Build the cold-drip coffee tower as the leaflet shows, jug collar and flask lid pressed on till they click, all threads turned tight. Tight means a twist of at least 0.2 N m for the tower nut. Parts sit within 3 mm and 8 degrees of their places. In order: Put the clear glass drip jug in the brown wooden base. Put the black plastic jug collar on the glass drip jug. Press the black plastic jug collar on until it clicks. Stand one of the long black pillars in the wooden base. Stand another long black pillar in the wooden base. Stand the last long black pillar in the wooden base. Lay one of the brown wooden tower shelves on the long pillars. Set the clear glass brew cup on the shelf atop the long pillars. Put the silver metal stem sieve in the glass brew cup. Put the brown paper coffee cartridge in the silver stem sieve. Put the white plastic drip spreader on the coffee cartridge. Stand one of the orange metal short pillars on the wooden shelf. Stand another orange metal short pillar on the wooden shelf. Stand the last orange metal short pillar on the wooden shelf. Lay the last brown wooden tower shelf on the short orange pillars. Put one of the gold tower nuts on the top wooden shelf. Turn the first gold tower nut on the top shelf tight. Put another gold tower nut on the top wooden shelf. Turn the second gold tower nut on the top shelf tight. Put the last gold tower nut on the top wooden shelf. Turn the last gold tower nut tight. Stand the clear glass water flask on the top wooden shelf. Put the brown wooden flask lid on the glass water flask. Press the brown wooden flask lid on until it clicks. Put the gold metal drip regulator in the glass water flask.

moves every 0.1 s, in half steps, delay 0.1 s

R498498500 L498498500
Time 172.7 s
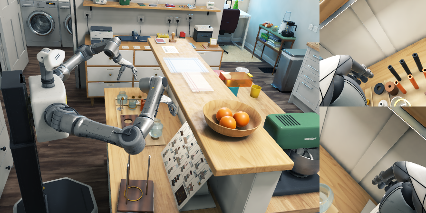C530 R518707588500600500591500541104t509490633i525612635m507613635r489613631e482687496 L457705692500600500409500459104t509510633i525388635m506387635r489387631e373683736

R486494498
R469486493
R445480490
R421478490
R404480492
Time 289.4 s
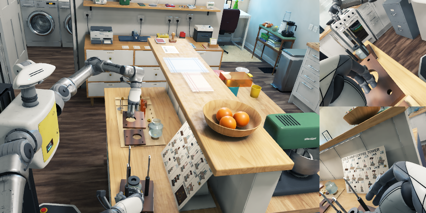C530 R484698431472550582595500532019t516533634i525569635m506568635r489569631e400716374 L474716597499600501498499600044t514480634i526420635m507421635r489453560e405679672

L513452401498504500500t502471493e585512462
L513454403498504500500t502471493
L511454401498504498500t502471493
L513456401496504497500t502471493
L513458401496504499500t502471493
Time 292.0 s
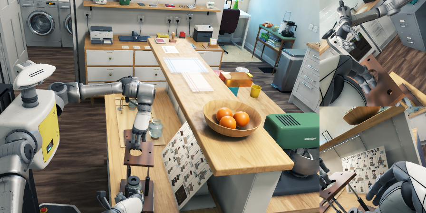C530 R484698431472550582595500532019t516533634i525569635m506568635r489569631e400716374 L489696504500600500507500600044t514480634i526420635m507421635r489453560e469677607

Lt501471493
Lt501471493
Lt501471493
Lt501471493
L497500504498502498500t501471493
L495504503t501471493
L495508503496500497500t501471493
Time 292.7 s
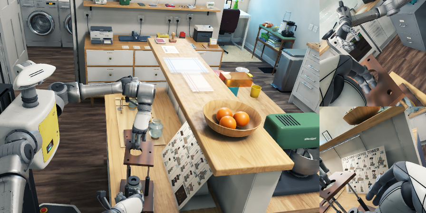C530 R484698431472550582595500532019t516533634i525569635m506568635r489569631e400716374 L489697505501600500508500600044t514480634i526420635m507421635r489453560e469677608

L495510503498500498500t501471493
L497512504t501471493
L498514502t501471493
L498512502t501471493
Lt501471493
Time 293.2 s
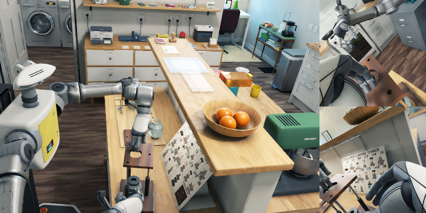C530 R484698431472550582595500532019t516533634i525569635m506568635r489569631e400716374 L489700505501600500508500600044t514480634i526420635m507421635r489453560e469680609

Lt501471493
Lt501471493
Lt501471493
L498500502t501471493
L498502502498500498500t501471493
L497506504t501471493
L497512504t501471493
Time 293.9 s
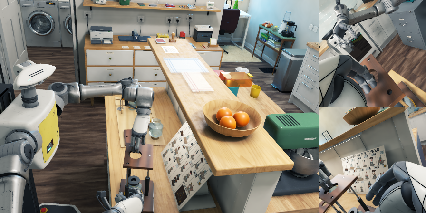C530 R484698431472550582595500532019t516533634i525569635m506568635r489569631e400716374 L489701505502600499508501600044t514480634i526420635m507421635r489453560e469681609

L498512502t501471493
Lt501471493
Lt501470492m499512496
Lt501470493
Lt501470493
Lt501470493
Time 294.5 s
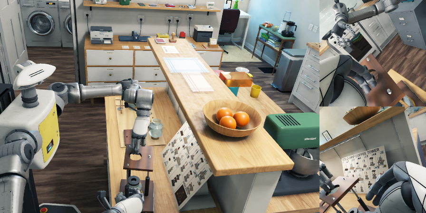C530 R484698431472550582595500532019t516533634i525569635m506568635r489569631e400716374 L489704505502600499508501600044t514480634i526420635m507421635r489453560e468682609

L497500504t501470493
L497516504t501470493
L498534502t501470492
L498550502t501470492e497526504
Re504502503 L498558502t501470492
L498562502t501471492
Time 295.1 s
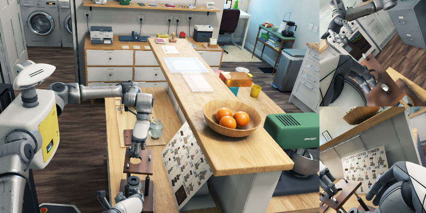C530 R484698431472549582595500532019t516533634i525569635m506568635r489569631e399715374 L489710505502600499508501600044t514480634i526420635m507421635r489453560e468686610

L497566504t501471493
L500558502t501471492
L497558504t501471493e496532501
L498550502t501471493e496526501
L498538502t501471493
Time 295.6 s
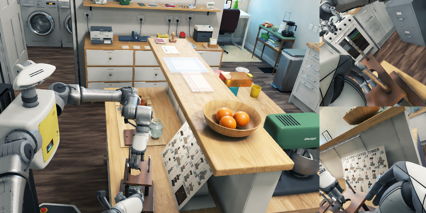C530 R484698431472550582595500532019t516533634i525569635m506568635r489569631e400716374 L489727505502600499508501600044t514480634i526420635m507421635r489453560e467696612

L498518502t501471492
Lt501471493
Lt501470492m499512497
Lt501471492
L497500504t500477495i499512498m499509498
L497498504t500492499i500504499m500503499
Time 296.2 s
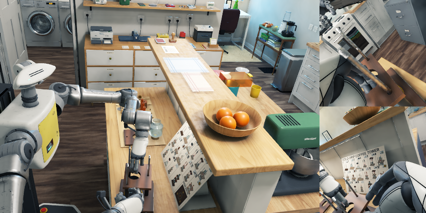C530 R484698431472550582595500532019t516533634i525569635m506568635r489569631e400716374 L489732505502600499508501600044t514480634i526420635m507421635r489453560e466699612

Lt500501500i500499500m500500499
Lm500499500
L498496502t500501500
Li500499500m500499500
Lt500502500i500497500m500497500
L498496502t499506500i500493500m500493500r500502503
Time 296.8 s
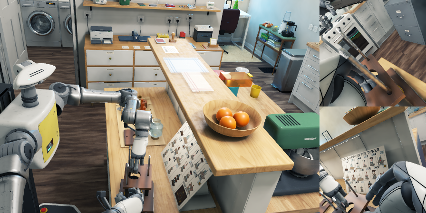C530 R484698431472550582595500532019t516533634i525569635m506568635r489569631e400716374 L489732505502600499508501600049t513483634i526417636m507419635r489453560e466699612

L498492502t499508500i500491500m500491500r500503507
L500476502t499509500i500490500m500489500r500503507
L501462508t499507500i500493500m500492500r500502507
L508460528t499504500
L517464551r500500503
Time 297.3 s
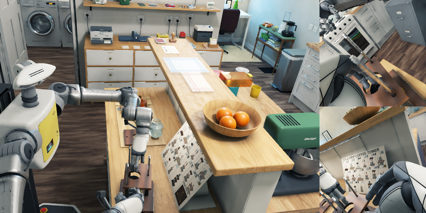C530 R484698431472550582595500532019t516533634i525569635m506568635r489569631e400716374 L489727506503600499508501600072t511493634i526405636m507406635r489457569e467697612

L521472578
L519482598r500500501
L516492610r500500501
L511496613
L507500612
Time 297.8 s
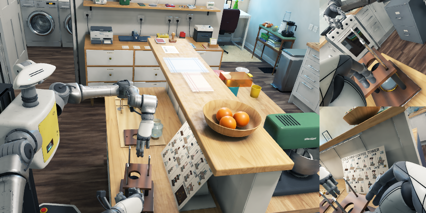C530 R484698431472550582595500532019t516533634i525569635m506568635r489569631e400716374 L494722529503600498508501600074t511494634i526404636m507405635r489457571e460693628

L505502612
L503506612502498500500e447490569
L501508613
L499508613502496498500
L497508613500492498500
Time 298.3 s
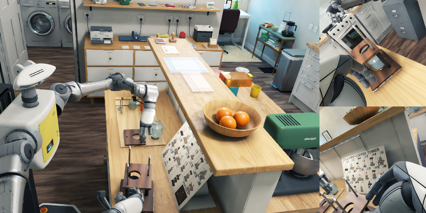C530 R484698431472550582595500532019t516533634i525569635m506568635r489569631e400716374 L495723558503600499507501600074t511494634i526404636m507405635r489457571e445692647

L495510613500492498500
L493512612500492498500
L493512610503490496500
L491512610503488496500e428476546
L487512609501488496500
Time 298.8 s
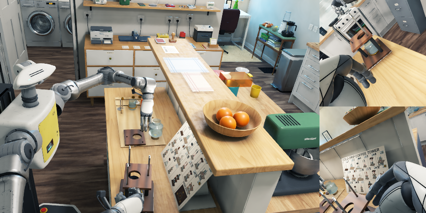C530 R484698431472550582595500532019t516533634i525569635m506568635r489569631e400716374 L494726588507600499499501600074t511494634i526404636m507405635r489457571e426690663

L487514609501488494500
L487514611503488494500
L485514611503486494500
L483516609503486494500
L481516608501486494500
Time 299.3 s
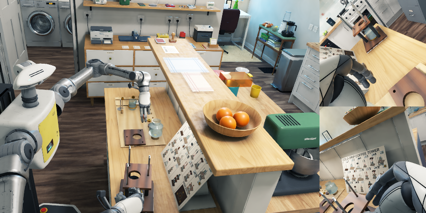C530 R484698431472550582595500532019t516533634i525569635m506568635r489569631e400716374 L491730617512599501487501599074t511494634i526404636m507405635r489457571e406682672

L480516606501486494500
L478516606503484494500e448456506
L476516606503484494500
L476516608503486494500
L474518605503488494500
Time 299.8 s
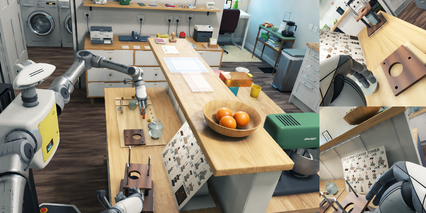C530 R484698431472550582595500532019t516533634i525569635m506568635r489569631e400716374 L486735645517598504473501596074t511494634i526404636m507405635r489457571e390671675

L472516607505488495500
L470516605505488495500
L468518604503488496500
L464518602503490496500
L460518601503492496500
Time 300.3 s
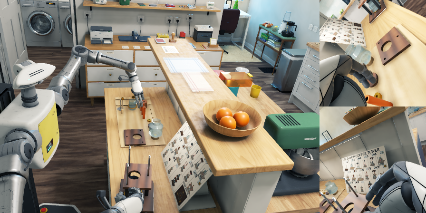C530 R484698431472550582595500532019t516533634i525569635m506568635r489569631e400716374 L479740673521597508463501593074t511494634i526404636m507405635r489457571e382664674

L457516597502492498500
L456516588502492498500
L462512565502494498500
L467508542502496498500
L481502517
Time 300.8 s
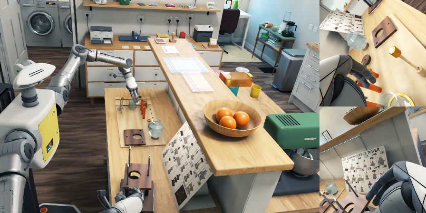C530 R484698432472550582595500532019t516533634i525569635m506568635r489569631e400716374 L469744695524597510458501591074t511494634i526404636m507405635r489457571e381663674

L491498505
hold
hold
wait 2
L499498496
L499498494
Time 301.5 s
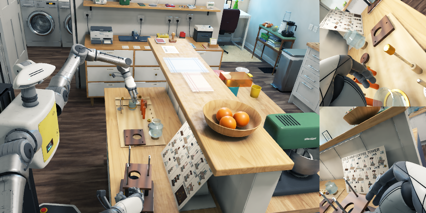C530 R484698432472550582595500532019t516533634i525569635m506568635r489569631e400716374 L467744697524597511457500590074t511494634i526404636m507405635r489457571e380662674

hold
hold
hold
L496514499t500498500i500502500m500503500
L496526499t501496500i500504500m500505500
L498530500
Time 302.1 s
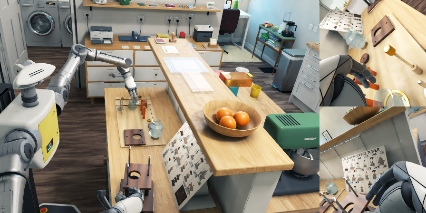C530 R484698431472550582595500532019t516533634i525569635m506568635r489569631e400716374 L467745696524597511457500590073t511494634i526405636m507405635r489457571e380662674

L498524500t501496500i500504500
L498516498t500498500i500501500m500501500
L498508498t500489499i499505499m500506499r500500498
Lt500499500i500501500m499500500r499500500
Lm500499500r500500501
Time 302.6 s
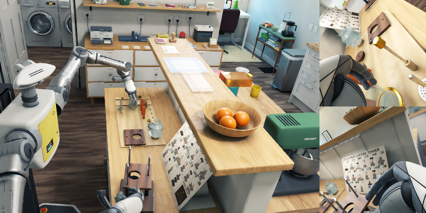C530 R484698432472550582595500532019t516533634i525569635m506568635r489569631e400716374 L467751696524597511457500590061t512488634i526410635m507411635r489457571e381666675

Lr500500501
hold
Lt500498500i500502500m500502500
Lt501495500i500505500m500505500
L498500500
Lt501495500i500505500m500505500
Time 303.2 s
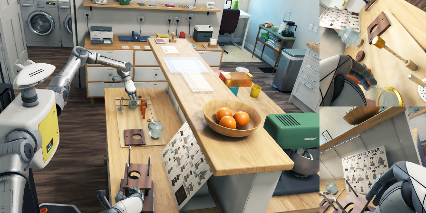C530 R484698431472550582595500532019t516533634i525569635m506568635r489569631e400716374 L467751696524597511457500590058t512487634i526412636m507412635r489457571e381666675

Lt501496500i500505500m500505500
Lt500501500i500506500m500499500
Lt500497500i500502500m500501500
Lt501489498i499503499m500503499r500500498
L496494499t501482497i499506498m500508498r500500497
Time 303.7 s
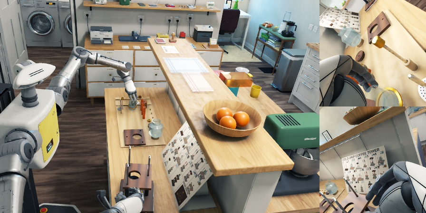C530 R484698431472550582595500532019t516533634i525569635m506568635r489569631e400716374 L467752696524597511457500590052t513485634i526417636m507415635r489457571e381666675

L496474497t501482497i499508498r500500497
L498450498t501483497i499510498m500509498r500500497
L498424498t501483497i499510499r500500497
L501410494t501483497r500500497
L513412478500498500500t501483497r500499497
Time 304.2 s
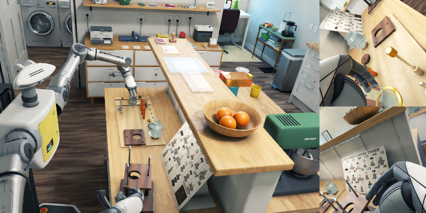C530 R484698432472550582595500532019t516533634i525569635m506568635r489569631e400716374 L467740696524597511457500590049t513482634i526417635m507416635r489457566e380661673

L524422459t501483497r500499497
L532430436500498502500t501483498r500499497
L535434418500498500500t501483498r500499497
L532440408500496500500t501483497
L529444403t501482497r500499498
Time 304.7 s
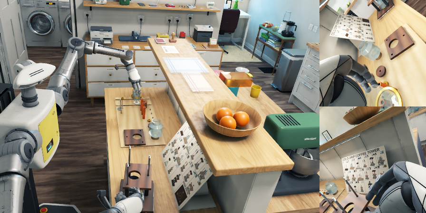C530 R484698432472550582595500532019t516533634i525569635m506568635r489569631e400716374 L475721681523597512455499589049t513482634i526417635m507417635r489455562e378650670

L527450401498498498500t501482497r500499499
L526454399498498498500t501482497r500499499
L524456396498496498500t501482497
L522458396498496498500t501482497
L520460396498496500500t501482497
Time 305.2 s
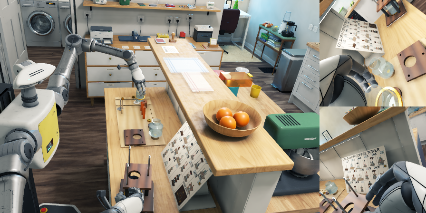C530 R484698431472550582595500532019t516533634i525569635m506568635r489569631e400716374 L483709654522597513452499588049t513482634i526417635m507417635r489454560e377644667

L518464394t501482497
L516466395498496498500t501482497e542624545
L516466397498494498500t501482497e561632538
L517466391498494498500t501482497e582604517
L517466389t501482497e593568498
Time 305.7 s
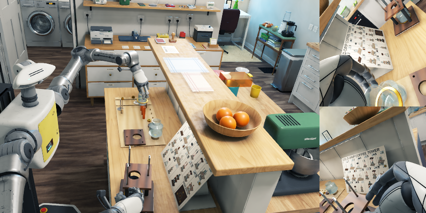C530 R484698432472550582595500532019t516533634i525569635m506568635r489569631e400716374 L488700627521597514448499586049t513482634i526417635m507417635r489454560e385664674

L513468387500496498500t501482497e599552487
L511468388500494500500t501482497
L509470390498494500500t501482497
L509472390498496498500t501482497
L507474390498496498500t501482497
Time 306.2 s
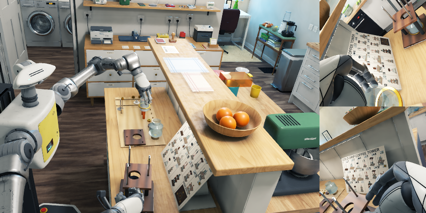C530 R484698431472550582595500532019t516533634i525569635m506568635r489569631e400716374 L492692597521597515444499583049t513482634i526417635m507417635r489454560e411677670

L505474389498494500500t501482497
L504476391498494500500t501482497
L503476389t501482497
L501478389498496498500t501482497
L500478391t501482497
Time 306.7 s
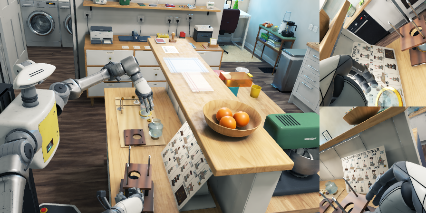C530 R484698431472550582595500532019t516533634i525569635m506568635r489569631e400716374 L494686568520597516440499580049t513482634i526417635m507417635r489454560e438678655

L498480391500496500500t501482497
L496482390500496500500t501482497
L496484390498496498500t501482497
L494486390498496498500t501482497
L491488389t501482497
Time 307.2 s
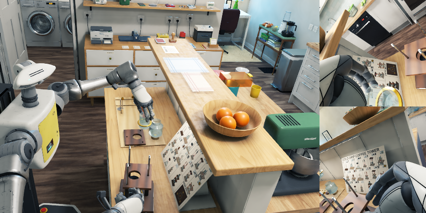C530 R484698431472550582595500532019t516533634i525569635m506568635r489569631e400716374 L494682538520597517437499578049t513482634i526417635m507417635r489454560e458672631

L489490389498498500500t501482497
L489494389498496500500t501482497
L486500391t501482497
L480508392498498498500t501482497
L477516397498498498500t501482497
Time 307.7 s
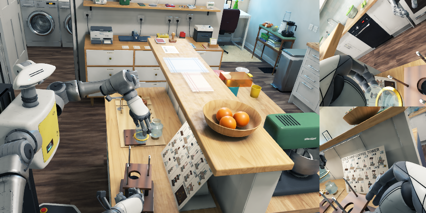C530 R484698431472550582595500532019t516533634i525569635m506568635r489569631e400716374 L492681508518597518434499576049t513482634i526417635m507417635r489454560e469666603

L476528417t501482497
L476544444498498500500t501482497
L486564474t501482497
L493582493t501482497
L498596502t501482497
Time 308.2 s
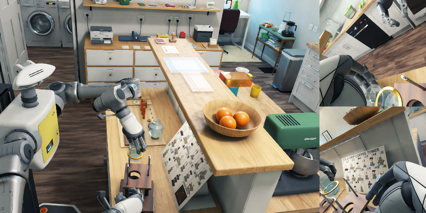C530 R484698431472550582595500532019t516533634i525569635m506568635r489569631e400716374 L488693491519597518433499574049t513482634i526417635m507417635r489454560e472669585

L497598504t501482497
L497578504t501482497
L497552504t501482497
L496526501t501482497
Lt501482497
